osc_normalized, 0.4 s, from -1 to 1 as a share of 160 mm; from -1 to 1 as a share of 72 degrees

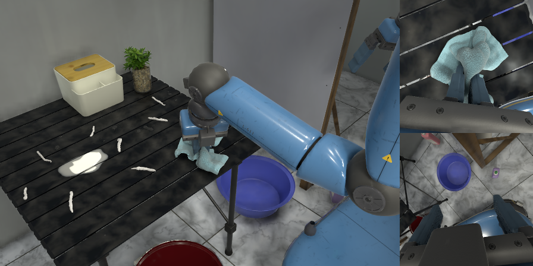R 345 -169 565, 37 7 -93, -38 -90 -22, 94. L 455 261 441, 31 -13 -94, -41 -91 -1, 13. Camera -81 632 984, 65 -45 -61, -57 -82 0

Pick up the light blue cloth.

[0.000, 0.000, 0.000, 0.000, 0.000, 0.000, -1.00, -0.002, 0.002, 0.032, -0.003, -0.005, -0.001, 0.85]
